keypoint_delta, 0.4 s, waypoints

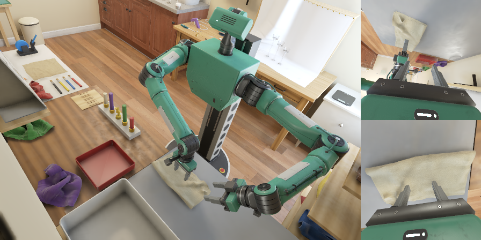R 131 885 600, 0 100 1, -68 -1 74, 60. L 223 729 425, -63 65 43, -57 0 -82, 60. Base. Camera 1727, 10 67 74, 99 -14 0

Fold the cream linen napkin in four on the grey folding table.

R501529499 B500500500
